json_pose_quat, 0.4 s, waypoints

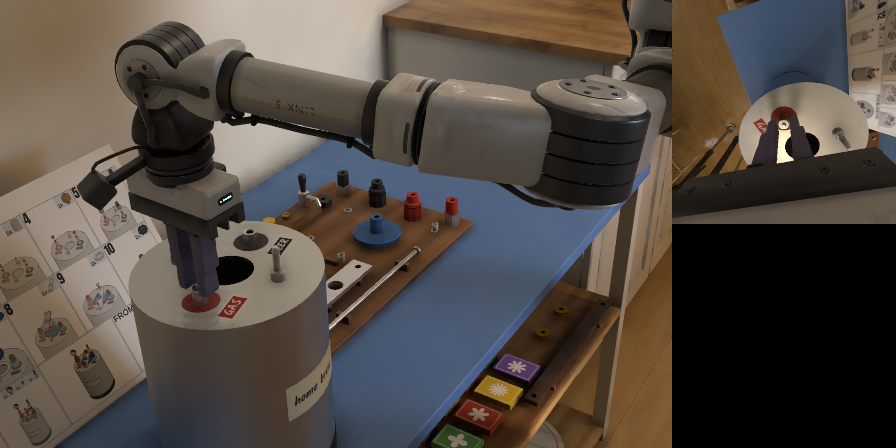R 654 393 288, -1 0 -100, 97 -25 -1, 17. Base. Camera 215 1001 776, 36 -78 -51, -92 -39 -5
{"arm": {"position": [0.654, 0.393, 0.288], "rotation": [0.006, -0.789, -0.614, 0.004], "gripper": 0.017}, "base": [0.000, 0.000, 0.000]}

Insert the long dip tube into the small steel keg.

{"arm": {"position": [0.653, 0.389, 0.299], "gripper": 0.027}}
